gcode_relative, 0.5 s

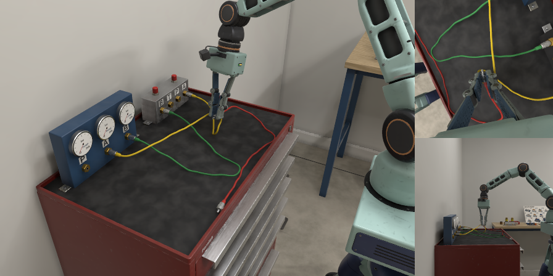R 548 -120 86, 4 27 -96, 98 -19 -1, 13. Base. Camera 100 759 646, 40 -73 -55, -88 -48 0

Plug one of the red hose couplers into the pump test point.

G91 G1 X33.4 Y-23.2 Z-1.6 A-0.4 B-0.2 C-20.4 S0.2
